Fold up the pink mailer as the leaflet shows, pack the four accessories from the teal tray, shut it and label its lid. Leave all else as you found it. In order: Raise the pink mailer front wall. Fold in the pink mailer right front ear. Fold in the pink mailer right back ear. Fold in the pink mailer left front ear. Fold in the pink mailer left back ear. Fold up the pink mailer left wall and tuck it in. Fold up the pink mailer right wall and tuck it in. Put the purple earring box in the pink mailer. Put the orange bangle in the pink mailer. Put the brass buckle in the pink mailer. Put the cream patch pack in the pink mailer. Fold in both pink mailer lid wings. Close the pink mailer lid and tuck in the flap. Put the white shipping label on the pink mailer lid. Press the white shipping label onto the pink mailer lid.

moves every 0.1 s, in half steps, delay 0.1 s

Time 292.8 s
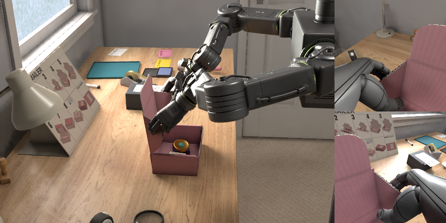C525 R500665630458582461449514585044t514514605i520572604m505567606r492534551l482533546e562610693 L492665580472582549574486565044t513488605i519429604m505434605r491466551l482466547e533609502

Ri500496501m500505499r500500503l500500501 Li501503502m501494499l500500501
Ri500493501l500500501 Lr500500502l500500501
R500498503500498500500l500500501 L501500498500502500500i500503501m500502501
R498498516500484500500m500497501l500500501 L496500485500516500500m500504501r500500502
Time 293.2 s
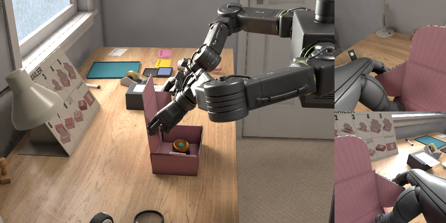C525 R500665630458582461449514585052t513509605i519572605m505574605r492534555l482533548e562610693 L492665580472582550574486565052t512492605i520428605m506426604r491466553l481466549e533609502

R496498529500470500500i501497501l500500501 L491500471500530500500i500502500
R498498540500458500500l500500501 L489498460500542500500
R501498544499454502500i500499500m500498500 L491496454500546503500m500501500r500500501
R507496546499452504500 L496496453502548504500
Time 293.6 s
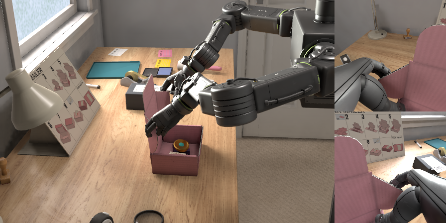C525 R499665633464582456438514577049t513509605i520569606m505571606r492534555l482533549e567609698 L491665576479582553582486555049t512492605i520430605m506429605r491466555l481466549e537608495

R512494545499452504500i500501500 L503496453501548506500
R518494544500452507500i500501500 L508496454503548507500
R520494541500452507500e546494528 L507494456503548507500e550484447
R517496539500452507500e553484530 L504496459503548507500
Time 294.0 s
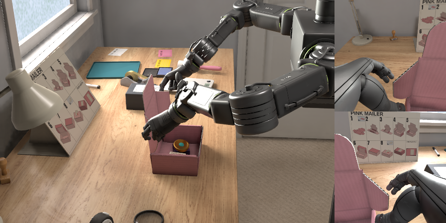C525 R502665641477582447417512554048t513509605i520570605m505570605r492534555l482533550e579608706 L491665568494582558596488527049t512492605i520431605m506430605r491466555l481466549e545607484

R511498532498450506500 L499498467504548505500
R498502523497450508500 L491504481504548505500
R485508511495452507500 L481508496507548505500
R472512502495452507500e485486494 L473512508507546505500e476484524
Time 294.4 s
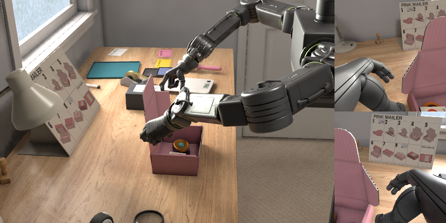C525 R503665646491581442404509528048t513509605i520570605m505570605r492534555l482533550e586605710 L491665563508580559600491499049t512492605i520431605m506430605r491466555l481466549e551604478

R462514495495452507500e461502480 L465512515505546506500e468506531
R457514492494454508500e457526477 L462514520507546507500e468532531
R456514489494454508500 L461512524507546507500
R459514486494452508500 L464514524508548506500
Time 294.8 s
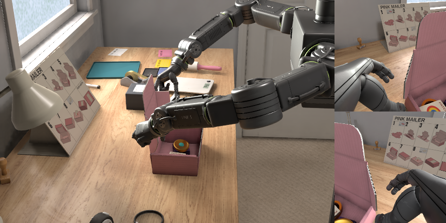C525 R498667646503579439400507504048t513509605i520570605m505570605r492534555l482533550e581605707 L486667565520579558597493475049t512492605i520431605m506430605r491466555l481466549e547604482

R460514484494450508500 L466514525508548506500
R462514485491450509500 L468514524509548504500
R463514486491454509500 L471514524509544504500
R475510490494468505500 L481510516507532505500
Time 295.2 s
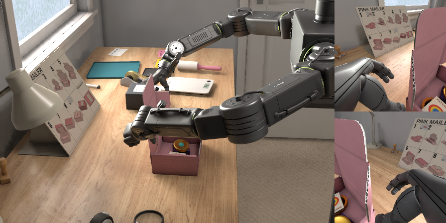C525 R490670643519577440404503473048t513509605i520570605m505570605r492534555l482533550e574616702 L480670570535577552585497447049t512492605i520431605m506430605r491466555l481466549e542615489

L491504509505518503500
hold
hold
hold
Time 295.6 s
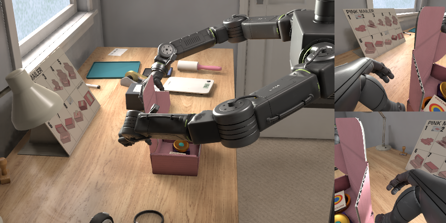C525 R488671642524577440407500463048t513509605i520570605m505570605r492534555l482533550e569622697 L478671571540576550578500438049t512492605i520431605m506430605r491466555l481466549e539620494

hold
R509500487 L512500514
R518500474 L523502526
R526500462 L532500535
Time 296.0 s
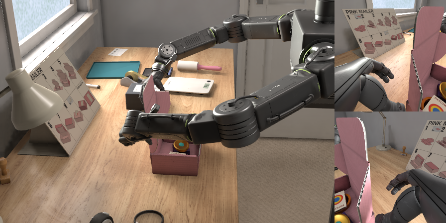C525 R489672641524577440407500463048t513509605i520570605m505570605r492534555l482533550e569622697 L478672572540576551578500438049t512492605i520431605m506430605r491466555l481466549e539621495

R528498456 L537500538
R527496455499502502500 L538498539e496492502
R525496454e497488500 L537498541e491488506
R519498455 L533496540
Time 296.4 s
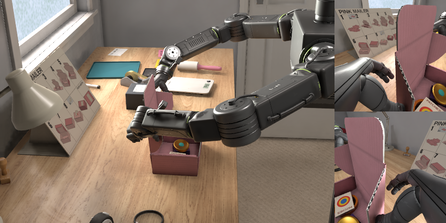C525 R493672634523577440407500464049t512509605i520570605m505570605r492534555l482533550e570621698 L484672578540577550578500438049t512492605i520431605m506430605r491466555l481466549e539620494

R514498456500500500500 L527496538t502499500
R509498470 L518496530
R505498482
Rt502501500 L505498506t504497500
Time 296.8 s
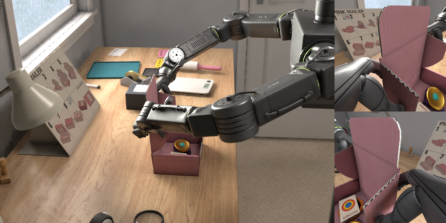C525 R494671628523577440407500464050t511508604i520570605m505570605r492534555l482533550e569619698 L488671584540577550578500438050t511493605i520431605m506430605r491466555l481466549e538618495

Lt503498500i500501500m500501500l501501501
Lt502492500i500504500m500504499r500500499l501501500
Rt503502500 Lr500500497l501500499
R500498497t502505500m500495500 L499498502t502492500i500504500m500504500l500500498
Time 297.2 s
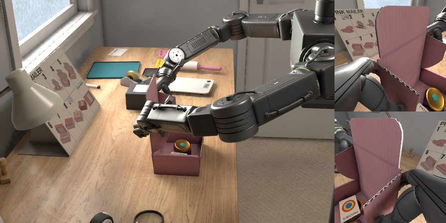C525 R495671628523577440407500464050t511508604i520570605m505570605r492534555l482533550e569619698 L488671584540577550578500438047t511491605i520432605m506432605r491466555l482467549e537618495

R493498495t501501500 L495498507i500505500m500503500
R487496494t501500500m500495500 L490498510t502493500i499506500m500503500
R484496491m500494500 L488498514t501493499
R482498490t501501500m500494500 L488498516t501492499i500505499m500502500
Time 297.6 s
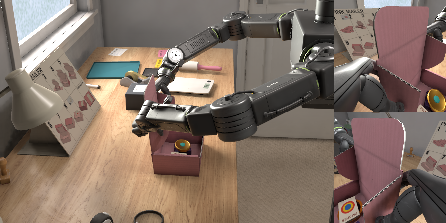C525 R493671627523577440407500464049t511506604i520570605m505564606r492534555l482533550e568619697 L487671585540577550578500438041t512489605i519435605m505436605r491466553l482467547e537618496

R485500487t501502500m500494500 L489498519t501491499i501505499m500503500
R486500485m500494500 L491498520t501491499i501506499m500504499
R487500484m500494500 L491498520t501489498i500507499m500504499
R489498488m500494500 L496498517t501489498i500508499m500504499r500499499
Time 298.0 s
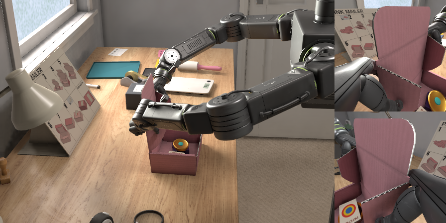C525 R491671625523577440407500464047t511504604i520570605m505557606r492534555l482533550e566619695 L485671588540577550578500438035t512486604i520436605m505439604r491466553l482467547e535618499

Rm500494500 Lt501488498i500509499m500504500l500500499
Rm500494500 Lt501489499i500509499m500504500
R501498498m500494499 Lt501488498i499509499m500504500r500500499
Rt502509500i500497500m500497498 L503498502t501487497i499510498m500504499l501499499
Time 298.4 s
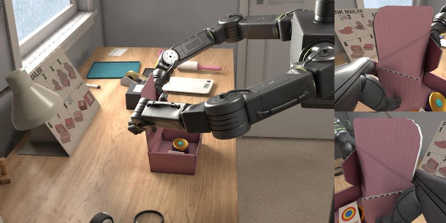C525 R489671624523577440407500464043t511504604i520570605m505550606r492534555l482533550e564620693 L484671590540577551579500438024t512479604i520441605m505445604r491465552l482467547e534619501

Rt502524498i499490499m499492495r500500498l501500499 Lt501486497i499511498m500505499r500500499
Rt503537493i499484498m499486492l501500498 Lt500486496i499512497m499505498
Rt503535491i499484497m499484491r500500497 Lt500487496i499512497m499505499r500500499
Ri499487497m499482490l500500498 Lt500487496i499513497m500505499
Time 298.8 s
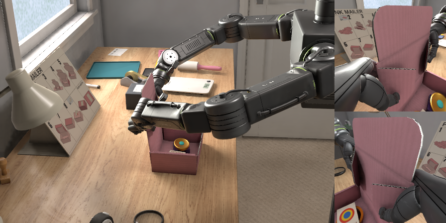C525 R489671624523577440407500464012t513527602i519557604m506545603r492534554l482533548e564620693 L484671590540576551579500438011t513472603i519446605m505451602r492465551l482466546e534619501

Rt500515494i499490497m497478490r500500498l500500498 Lt499487496i499512497m500504499l500500499
Rt499511496i500495499m498479491r500500498 Lt499487496i499512497m500504499
Rt498513495m498480490r500500498l501501498 Lt499485495i499513496m500505499r500499499
Rt497516494m497482490r500500498 Lt499484493i498514495m500505499
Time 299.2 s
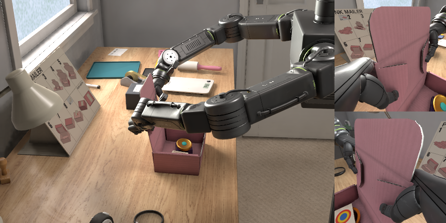C525 R489671624523577440407499464005t515527603i518548602m505540605r492534551l482533546e564620693 L484672590540577551579500438004t513469603i519449605m505455601r492465550l482466545e534619501

Rr500500498l500500498 Lt500481492i497516494m500506498
Lt500479491i497516494m499507497r500500499l500500499
Lt500477490i498517494
Rt496518493i500500501m497484489r500501499l500501499 Lt500475489i498517493m499508496
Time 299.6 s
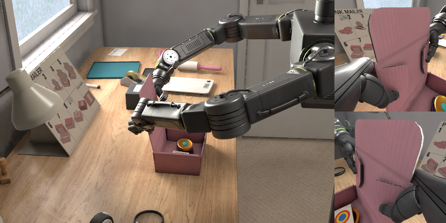C525 R489671624522577440407499464005t515525604i519547602m505539606r492534549l482533544e564620693 L484672590540577551579500438002t513469603i519451605m504457602r492465549l482466544e534619501

Lt499474487i496518492m500508496r500500499
Rt495516494i500499500m497486491 Lt498473486i495519492l500499499
Rt494514494r499501499l500501499 Lt499472485i496520491
Rt494517494i500497499m497485490 Lt499472485i498520490m502508495r500499499
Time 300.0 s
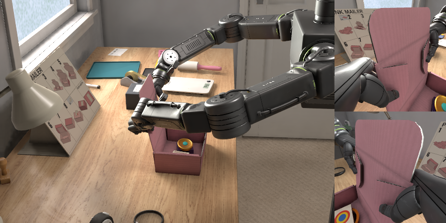C525 R489671624522577440407499464005t515525604i519547603m505539606r492535548l482534543e564620693 L484671590540577551579500438001t513468604i517451605m502459602r492465548l482465543e534619501

R504498498t494518493i500498499 Lt499471484i498521490
Rr500501499 L503498500500502500500
Rt493518493m497486490 Lt498470483i496519491m500509494
hold
hold
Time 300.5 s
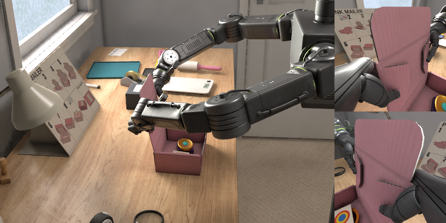C525 R489671624522577440407499464005t515525603i519546602m505538605r492536547l482535542e564620693 L484672590540577550578500438001t515469604i521452606m505459602r492464547l482465543e534619501

Rt495512496i499500500m498491494 Lt498479491i496512495m500505497
Rt499503499i499500500m500498499 Lt498495498i499503499m500501499
Rt500499500i500501500m500501500 Lt499500500i500499500m500499500
Rt500499500i501502500m500502500 Lt499501500i501498500m500498501
Rt499498500i501502500m500502500 Lt500501500i500498500m500497501
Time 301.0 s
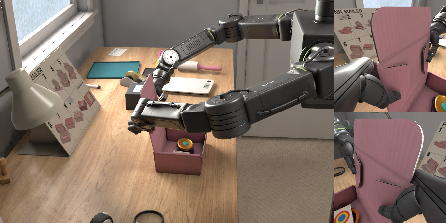C525 R489671624523577440407499464008t515523604i518547602m506539606r492536547l482535542e564620693 L484671590540577550578500438005t515472604i521451606m504459601r492464547l482465543e534619501

Rt499498500i500503501m500502500 Lt500501500i500498500m500496501
Rt499495500i500509502m500509500r500500501l500500501 Lt499504499i500494499m500491501r500500501l500500501
Rt498489500i501520502m500520499r500498505l500498504 Lt498510499i499488499m500485502r500501504l500500503
R503498500t497483500i501522502m498532497r500499504l500499503 Lt498516498i500482498m501480502l500501503
